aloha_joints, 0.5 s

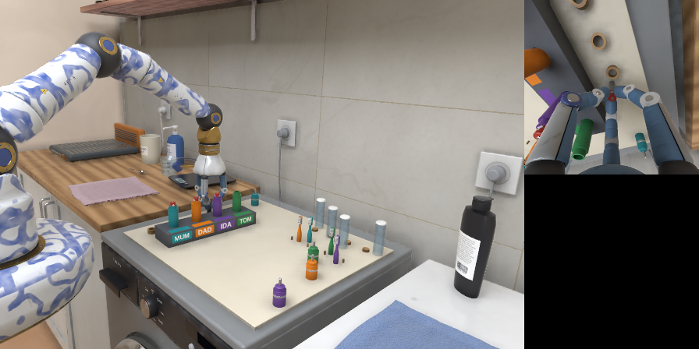R joints -33 56 -32 76 32 58 -42, 606 139 55, -1 0 -100, 80 59 -1, 8, tips 0 -11 146, 11 6 146, -11 6 147. Torso joints 585. Base. Camera -28 -754 441, 66 70 -26, 73 -68 3
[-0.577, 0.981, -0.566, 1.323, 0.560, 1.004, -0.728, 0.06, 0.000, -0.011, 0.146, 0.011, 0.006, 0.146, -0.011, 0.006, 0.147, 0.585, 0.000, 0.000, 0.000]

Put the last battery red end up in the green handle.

[-0.566, 0.915, -0.587, 1.284, 0.517, 1.101, -0.711, 0.00, 0.000, -0.004, 0.142, -0.001, 0.000, 0.140, 0.000, 0.000, 0.140, 0.585, 0.000, 0.000, 0.000]
